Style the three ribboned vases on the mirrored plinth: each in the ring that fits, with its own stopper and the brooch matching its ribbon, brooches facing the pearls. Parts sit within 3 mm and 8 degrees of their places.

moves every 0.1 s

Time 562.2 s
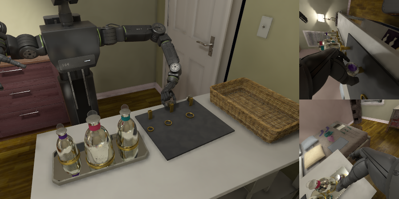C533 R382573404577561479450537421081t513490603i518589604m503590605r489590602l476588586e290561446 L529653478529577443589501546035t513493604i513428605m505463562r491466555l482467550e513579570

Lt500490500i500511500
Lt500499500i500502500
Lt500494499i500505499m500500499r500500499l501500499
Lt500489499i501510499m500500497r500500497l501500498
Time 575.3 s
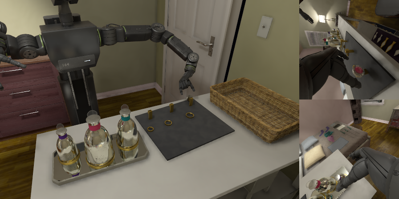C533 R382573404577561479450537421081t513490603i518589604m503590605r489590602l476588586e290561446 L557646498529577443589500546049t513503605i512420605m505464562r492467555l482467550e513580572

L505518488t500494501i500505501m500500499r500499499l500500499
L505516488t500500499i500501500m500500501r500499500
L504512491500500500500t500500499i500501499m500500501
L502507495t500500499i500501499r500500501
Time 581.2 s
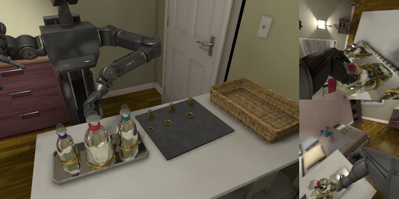C533 R382573404577561479450537422081t513490603i518589604m503590605r489590602l476588586e290562446 L440630416522580444593499536024t513487604i513439605m505463553r491465547l482465543e505579500

L495504490
L500506492
L502505495
L502503498e497498496
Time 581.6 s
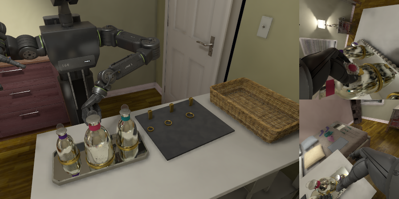C533 R382573404577561479450537422081t513490603i518589604m503590605r489590602l476588586e290562446 L440632413522580444593500537024t513487604i513439605m505463553r491465547l482465543e503581497

hold
hold
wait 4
L501499502
hold
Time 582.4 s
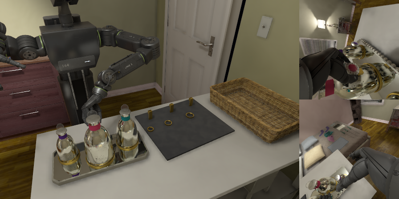C533 R382573404577561479450537422081t513490603i518589604m503590605r489590602l476588586e290562446 L440632413522580444593500537024t513487604i513439605m505463553r491465547l482465543e503580497

hold
L501500502
hold
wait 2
L501503499
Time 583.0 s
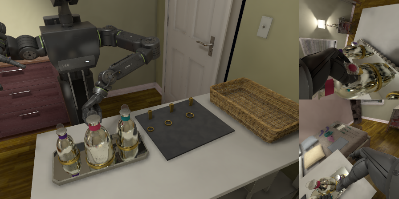C533 R382573404577561479450537422081t513490603i518589604m503590605r489590602l476588586e290562446 L440633413522580444593500537024t513487604i513439605m505463553r491465547l482465543e503580497

L501507497
L502510494501500500500
L503511492
L503510493
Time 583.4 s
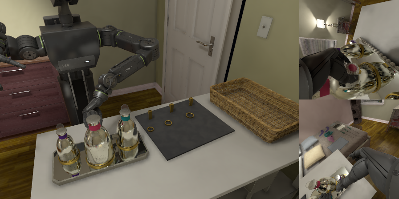C533 R382573404577561479450537422081t513490603i518589604m503590605r489590602l476588586e290562446 L441636411522581445593499537024t513487604i513439605m505463553r491465547l482465543e502581496

L502508495
L501508498
L501509500
L500509501
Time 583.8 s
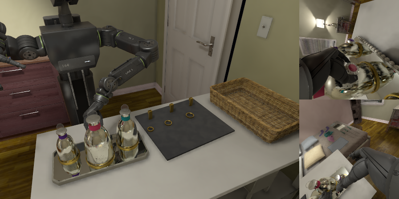C533 R382573404577561479450537422081t513490603i518589604m503590605r489590602l476588586e290562446 L441639409522581445593499537024t513487604i513439605m505463553r491465547l482465543e501583495

L500509501
hold
L500503501
hold
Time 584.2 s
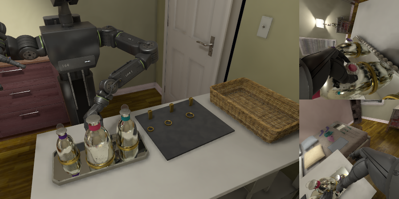C533 R382573404577561479450537422081t513490603i518589604m503590605r489590602l476588586e290562446 L441642409522581445593499537024t513487604i513439605m505463553r491465547l482465543e500584495

hold
hold
L500499502t501490499i501509498r500499500
L500499502499500500500t500497500i500503500r500499500
Lt500501500i500499500r500501500
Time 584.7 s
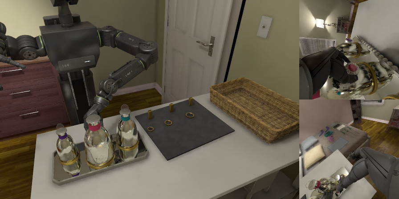C533 R382573404577561479450537422081t513490603i518589604m503590605r489590602l476588586e290562446 L441642409522580445593500537026t513488604i513438605m505463553r492464547l482465542e500585495

Lt500501500i500499500r500501500
Lt500502500i500499500
L500499502t500502500i500498500
L499495505t500505500i500493500m500500502r500500501l500501501
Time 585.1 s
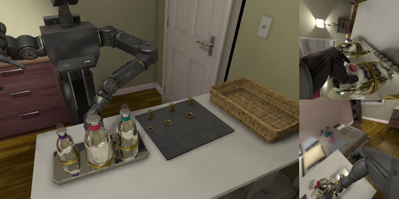C533 R382573404577561479450537422081t513490603i518589604m503590605r489590602l476588586e290562446 L441642410522580444593500537029t513491604i513435605m505463553r492465547l482465542e500585495

L498489508501500501500t500510500i500488500m500501505r500502502l501502502
L495480515t500514500i500484500m500500505r500501505l500501503
L492473522t500513500i500486500m500500505l500501503
L490469529t500507500m500500505r500500503l500501505
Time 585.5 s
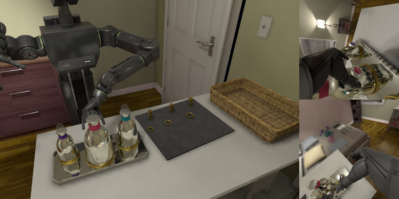C533 R382573404577561479450537422081t513490603i518589604m503590605r489590602l476588586e290562446 L439635415522581445593500537054t513506605i513416605m505463559r492466552l482467546e502582497

L488470532r500500502
L489474530r500500502
L490479526m500500501
L493485520r500500502
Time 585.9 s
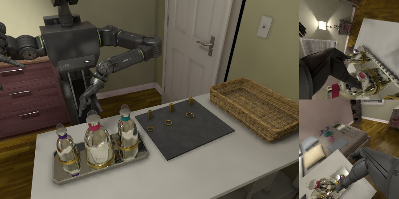C533 R382573404577561479450537421081t513490603i518589604m503590605r489590602l476588586e290562446 L435626424522581445593500537054t513506605i513416605m505463562r492466554l482467549e505579501

L495489514l501500501
L497493509
hold
hold
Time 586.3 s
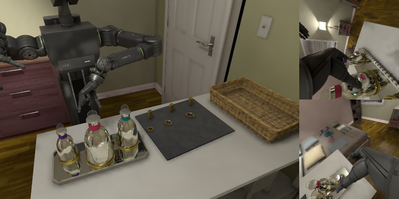C533 R382573404577561479450537422081t513490603i518589604m503590605r489590602l476588586e290562446 L434624427522581445593500537054t513506605i513416605m505463562r492466555l482467550e506578502

hold
hold
hold
hold
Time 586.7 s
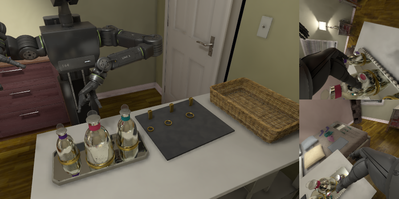C533 R382573404577561479450537422081t513490603i518589604m503590605r489590602l476588586e290562446 L434624427522581445593500537054t513506604i513416605m505463562r492466555l483467550e506578502

hold
hold
hold
hold
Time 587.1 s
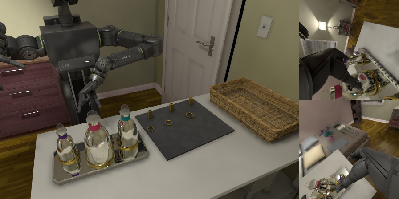C533 R382573404577561479450537422081t513490603i518589604m503590605r489590602l476588586e290562446 L434624427522581445593500537054t513506604i513416605m505463562r492466555l483467550e506578502

done
